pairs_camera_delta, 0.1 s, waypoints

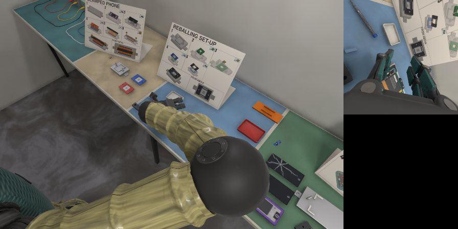R 20 -41 958, 43 -14 89, 81 -37 -46, 46. Base. Camera 856, -1 -58 -81

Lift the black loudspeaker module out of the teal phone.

position x=+10 y=+8 z=-6 rotation rx=+14.1 ry=+2.1 rz=+17.5 grip=+2 | base forward=+0 left=+0 turn_left=+0.0
